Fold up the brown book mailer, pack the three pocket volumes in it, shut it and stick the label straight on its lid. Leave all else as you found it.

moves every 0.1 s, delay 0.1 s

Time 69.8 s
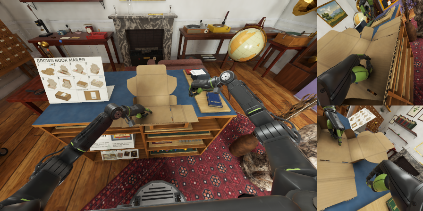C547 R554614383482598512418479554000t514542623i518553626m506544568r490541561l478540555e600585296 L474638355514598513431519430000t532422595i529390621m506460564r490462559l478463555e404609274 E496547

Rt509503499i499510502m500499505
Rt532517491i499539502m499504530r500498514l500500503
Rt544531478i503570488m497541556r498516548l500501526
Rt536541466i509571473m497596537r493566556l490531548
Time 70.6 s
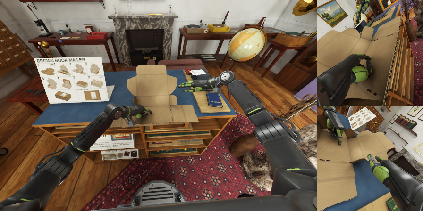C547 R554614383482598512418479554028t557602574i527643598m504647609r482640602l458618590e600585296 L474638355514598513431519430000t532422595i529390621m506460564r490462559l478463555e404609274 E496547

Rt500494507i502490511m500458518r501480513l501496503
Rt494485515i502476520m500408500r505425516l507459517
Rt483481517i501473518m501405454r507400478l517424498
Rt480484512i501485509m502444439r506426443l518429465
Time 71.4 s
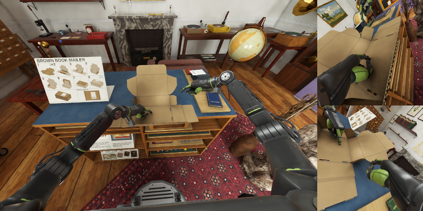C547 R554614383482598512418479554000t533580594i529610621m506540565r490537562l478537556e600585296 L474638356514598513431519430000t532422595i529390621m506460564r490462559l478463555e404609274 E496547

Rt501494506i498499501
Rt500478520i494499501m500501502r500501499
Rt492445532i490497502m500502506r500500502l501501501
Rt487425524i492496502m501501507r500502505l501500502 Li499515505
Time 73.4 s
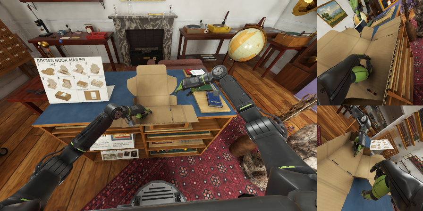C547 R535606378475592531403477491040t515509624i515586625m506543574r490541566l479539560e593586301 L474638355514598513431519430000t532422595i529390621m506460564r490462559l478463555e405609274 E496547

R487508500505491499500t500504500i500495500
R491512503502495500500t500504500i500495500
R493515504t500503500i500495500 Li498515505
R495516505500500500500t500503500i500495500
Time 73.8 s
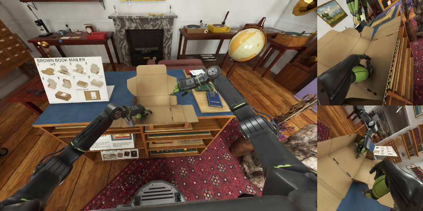C547 R531610379473591532404478481032t515514624i515580625m506543574r490541566l479539560e588587303 L474638355514598513431519430000t532422595i529390621m506460564r490462559l478463555e405609274 E496547

R495516505t500503500i500495500
R496515505t500504500i500495500
R496516505t500504500i500495500 Li498516504
R495516505t500504500i500495500
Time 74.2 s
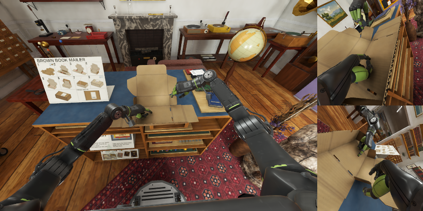C547 R529616381473591532404478481025t515518624i515574626m506543574r490541566l479539560e585589304 L474638355514598513431519430000t532422595i529390621m506460564r490462559l478463555e405609274 E496547

R496515504t500504500i500495500
R497510502t500504500i500495500
R499504501t500504500i500494500
Rt500504500i500494500
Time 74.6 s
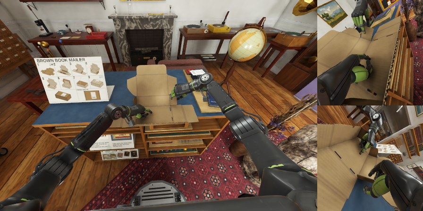C547 R528620383473591532404478481017t515523624i516568626m506543574r490541566l479539560e583590305 L474638355514598513431519430000t532422595i529390621m506460564r490462559l478463555e405609274 E496547

Rt500504500i500494500
Rt500504500i500494500
Rt499504500i500494500
Rt499504500i500494500
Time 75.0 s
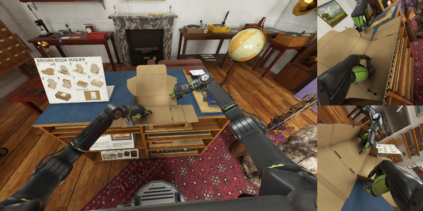C547 R528620383473591532404478481009t515527624i516560626m506543574r490541566l479539560e583589305 L474638355514598513431519430000t532422595i529390621m506460564r490462559l478463555e405609274 E496547

Rt500505500i501494500
Rt500505500i501493500 Li499516505
Rt500505500i501494499
Rt500505500
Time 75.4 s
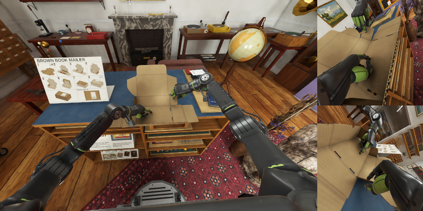C547 R528620383473591532404478481000t515533624i517552626m506543574r490541566l479539560e583589305 L474638355514598513431519430000t532422595i529390621m506460564r490462559l478463555e405609274 E496547

Rt500505500
Rt501505498i501495498
Rt502520492i504479490m500500497r500500498l500500498
Rt504533483i507465479r500500497l501500497
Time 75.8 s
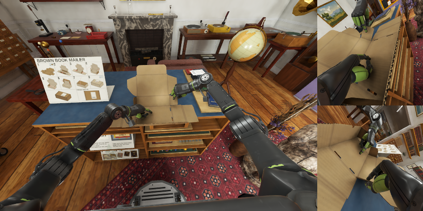C547 R528620383473591532404478481000t515537624i517551625m506543574r490541565l478539559e583589305 L474638355514598513432519430000t532422595i529390622m506460564r490462559l478463555e405609274 E496547

Rt506538478i509461473m500500497
Ri509462474m500500497r500500497l501501497 Li498516504
Rm500500497r500500497
Rt506537479m500500497l500500498
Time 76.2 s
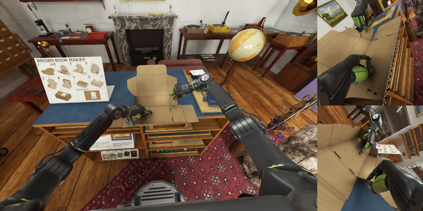C547 R528620383472591532404477481000t515538623i517550625m506543569r491541561l479540556e583590305 L474638355514598513431519430000t532422595i529390621m506460564r490462559l478463555e405609274 E496547

Rm500500497r499500497l500500498 Li498516504
hold
Ri509461473m500500497r500501497l500501498
R501502500
R498501494501501495500m500500497r500501498l500501498
R495500486501502491500e514498495
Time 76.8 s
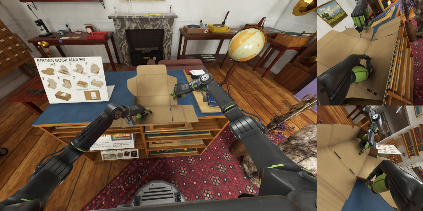C547 R527620382473591532404478481000t515538623i517550625m506544565r490541557l479541552e584590304 L474638355514598513431519430000t532422595i529390621m506460564r490462559l478463555e405609274 E496547

R493501482500504490500m500501498r499501499l500501499
R492503481500505491500
R491505481500506492500
R491508482499508493500 Li498516505
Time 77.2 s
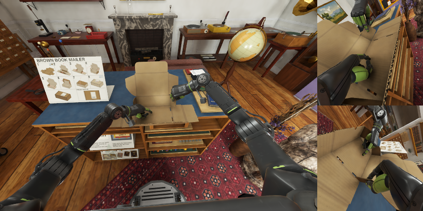C547 R525620376487593535401491487000t515539623i517550625m506544563r490542556l478542551e589590301 L474638355514598513431519430000t532422595i529390621m506460564r490462559l478463555e405609274 E496547

R491510483500510496500
R491511484501512498500
R490511488501514500500t506535480r500501499
R490508493502516502500
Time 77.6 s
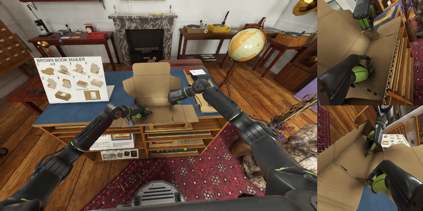C547 R521623370498593537400496503000t514539623i517550625m506545563r490542556l478542551e592593297 L474638355514598513431519430000t532422595i529390622m506460564r490462559l478463555e405609274 E496547

R489505496503517503500 Li498516504
R489504499503517503500
R488503501502516504500
R489503501502517504500
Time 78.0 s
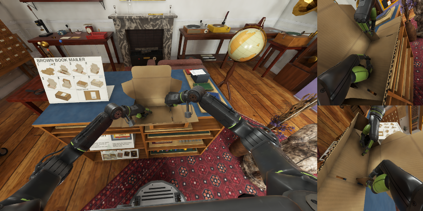C547 R518624369504591542404491527000t514540623i517550625m506545563r490543556l478542551e591597294 L474638356514598513431519430000t532422595i528390621m506460564r490462559l478463555e404609274 E496547

R489503501503517503500
R489503501503516503500 Li499516504
R492503500501511502500t507534481i509460472
R495503499500504501500
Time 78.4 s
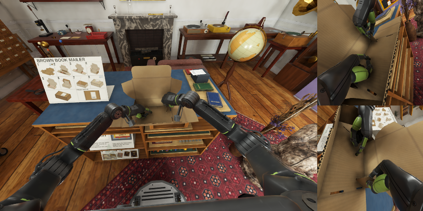C547 R514624370510589545414485548000t514540623i517551625m506545563r490543556l478542551e587603293 L474638356514598513431519430000t532422595i528390621m506460564r490462559l478463555e405609274 E496547

hold
hold
hold
R497505498
R497508498
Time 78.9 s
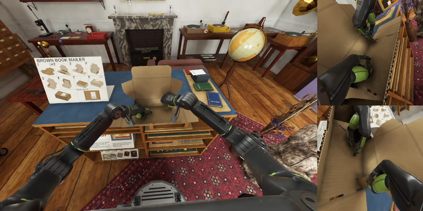C547 R514624371510589545415485550000t514540623i517551625m506545563r490543556l478542551e587603292 L474638356514598513431519430000t532422595i529390621m506460564r490462559l478463555e404609274 E496547

R498510497
R499511498
R499512497
R498513497
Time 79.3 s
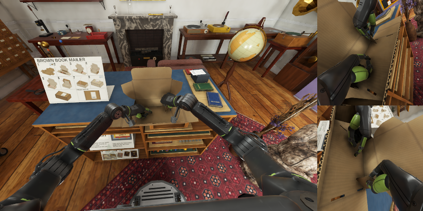C547 R514625371510588546415484549000t514540622i517551625m506545563r490543556l478542551e587604292 L474638356513598513432519430000t532422595i528390621m506460564r490462559l478463555e405609275 E496547

R498514498
R498515498t508532482i510459471
Rt507535480i509461473
Li499516505
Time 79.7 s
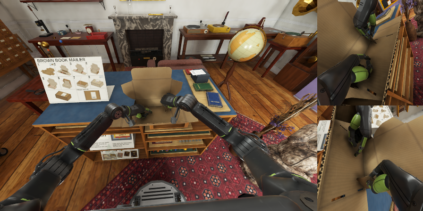C547 R514625371510588547415483549000t513541622i517551625m506545563r490543556l478542551e587604292 L474638356513598513432519430000t532422595i528390621m506460564r490462559l478463555e405609275 E496547

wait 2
R499515498 L499499499
R499516498 L501483501
L501466502i500515503
R499516498 L501454501i501500500
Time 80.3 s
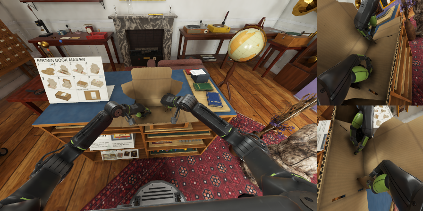C547 R514625370510588547415483549000t513541622i517551625m506545563r490543556l478542551e587604291 L474633355511599511431515429000t532422595i527404626m506460564r490462559l478463555e405606278 E496547

L500450499501499500500i501491498
L501452499504496497500i500489497
L502459499508494495500i500491497
L502468498510492493500i500493497
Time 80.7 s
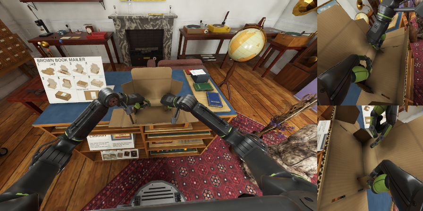C547 R514625370510588547415483549000t513541622i517551625m506545563r490543556l478542551e587604291 L475612356513598515434520427000t532422595i528396623m506460564r490462559l478463555e403602282 E496547

L502476498512491492500
L503481498512490491500
L504483498512490491500
L504484500512490492500
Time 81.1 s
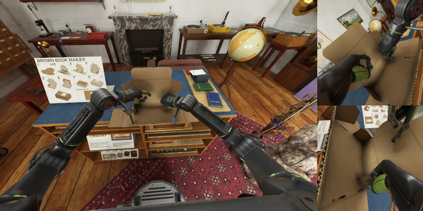C547 R514625370510588547415483549000t513541622i517551625m506545563r490543556l478542551e587604291 L476600355521592534448540424000t532422595i528391621m506460564r490462559l478463555e404606277 E496547

L502486507511491492500
L501490517510492493500
R499517498 L500497529506495496500
L498504538503498498500
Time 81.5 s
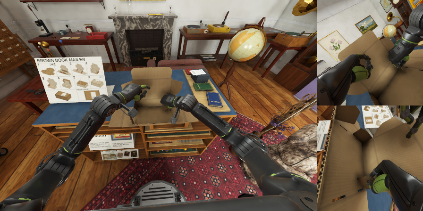C547 R514625370510588547415483549000t513541622i517552625m506545563r490543556l478542551e587604292 L477594360525583550463556426000t532422595i528391621m506460564r490462559l478463555e409610277 E496547

L497506542
L497507540i500501501
L497505525
L499502506i500499500
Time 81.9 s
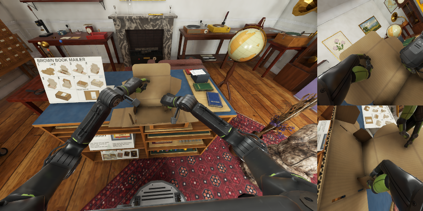C547 R514625370510588547415483549000t513541622i517552625m506545563r490543556l478542551e587604291 L477596377525582552464557427000t532422595i529393622m506460564r490462559l478463555e411607283 E496547

L501498482i500496499
L500496464
L493499459500499500500i499496499
L483504462501498500500
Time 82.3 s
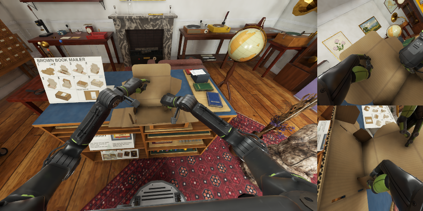C547 R514625370509588547415483549000t513542622i517552625m506545563r490543556l478542551e587604291 L476594367526581552464558427000t532422595i529390622m506460564r490462559l478463555e408610276 E496547

L471511468502496499500i500501500
L462516473503495499500
L458519475503495499500
L458519475503495499500
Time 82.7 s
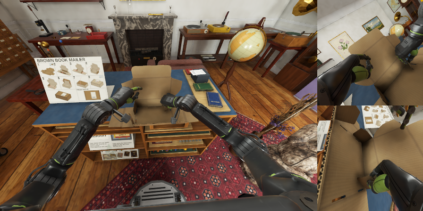C547 R514625370509588547415483549000t513542622i517552626m506545563r490543556l478542551e587604291 L463599354523579557469561427000t532422595i529390621m506460564r490462559l478463555e397613257 E496547

L459519475503495499500
L460520476503495499500
L462523476503494499500
L466526475504493499500
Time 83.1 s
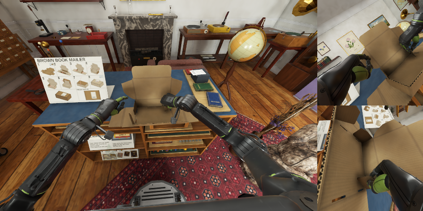C547 R514625370509588547415483549000t513542622i517552626m506545563r490543556l478542551e587604292 L445606344520576562476565428000t532422595i529390621m506460564r490462559l478463555e389610233 E496547

L475533474506491499500
L484540474507489499500
L490546474507487499500
L493548475507486499500
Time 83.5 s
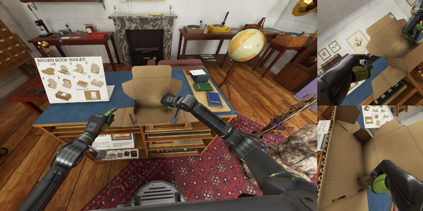C547 R514625371510588547415483549000t513542622i517552626m506545563r490543556l478542551e587604292 L435620332513569571487572432000t532422595i529390621m506460564r490462559l478463555e405616208 E496547

L495548475507486499500
L496545476506488499500
R499517498 L497529485504492500500
L499512496
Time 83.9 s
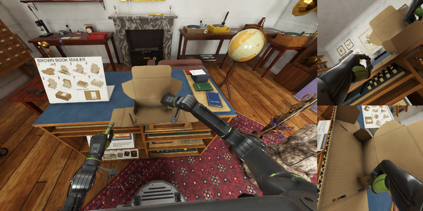C546 R514625371509588547415483549000t512542622i517552626m506545563r490543556l478542551e587604292 L433638321500562578500578438000t532422595i529390621m506460564r490462559l478463555e431620195 E496547

hold
hold
R499518499
hold
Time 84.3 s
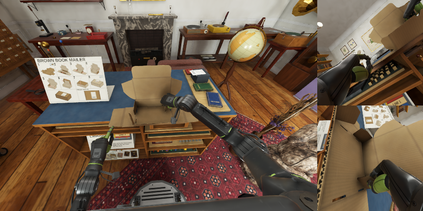C547 R514625371509588547415483549000t512542622i516552626m506545563r490543556l478542551e587604292 L433639321499561579501579439000t532422595i529390621m506460564r490462559l478463555e432620194 E496547

L499502503
hold
hold
hold
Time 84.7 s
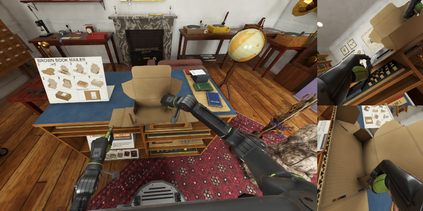C546 R514625371509588547415483549000t512542622i516552626m506545563r490543556l478542551e587604292 L432639322499561579501579439000t532422595i529390621m506460564r490462559l478463555e432620195 E496547

Lt500502502
Lt499516516i498501501m500502511r500502504
Lt494543529i495502502m499490540r500504524l501504514
Lt489568528i493503503m499459557r498474556l500494540
Lt486571513m498435545r497437556l496461551
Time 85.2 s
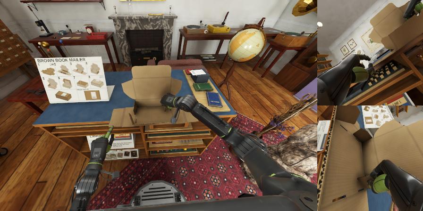C546 R514625371509588547415483549000t512542622i516552626m506545563r490543556l478542551e587604292 L432639322499561579501579439009t529449618i525391623m506459593r491467576l479467564e432620195 E496547

Lt488550499i497503501m499445519r498436533l494429529
Lt493525495m500472502r499460506l495443506
Lm500490499r500484498l497473495
Lr500490499l499492497
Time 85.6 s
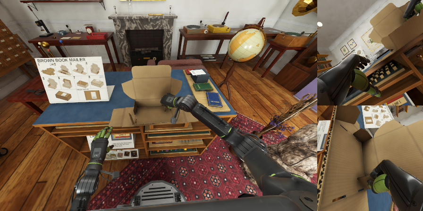C546 R514625371509588547415483549000t512542622i516552626m506545563r490543556l478542551e587604292 L432639322499561579501579439096t516511623i521397625m504396625r488401623l473401604e432620195 E496547

Ll499496498
hold
hold
L499520505506500500500
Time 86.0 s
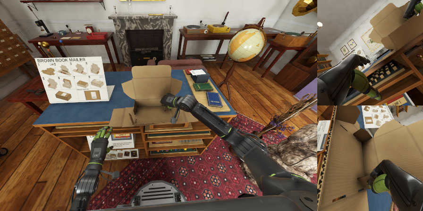C546 R514625371509588547415483549000t512542622i516552626m506545563r490543556l478542551e587604292 L432639322499561579501579439096t515512623i521397625m504394625r488393622l472396603e432620195 E496547

L500537508512500500500
L500541509512500500500
L499535510509500500500
L498522515
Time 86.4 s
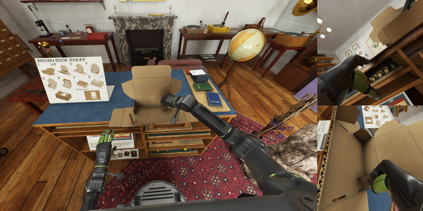C546 R514625371509588547415483549000t512542622i516552626m506545563r490543556l478542551e587604292 L433653325499548588500588452096t515512623i521397625m504394625r488393622l472396603e438625203 E496547

L498510520501500500500
L498504523
L498501522
L499490514
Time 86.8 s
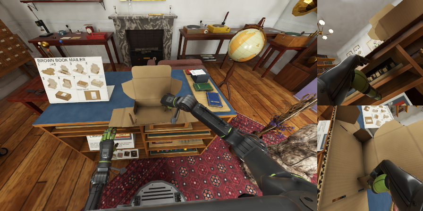C547 R514625371509588547415483549000t512542622i516552626m506545563r490543556l478542551e587604292 L432655333499547588500588453096t515512623i521397625m504394625r488393622l472396603e438628211 E496547

L499478507
L497471506498501500500
L495469509496502500500
L499469509494502500500
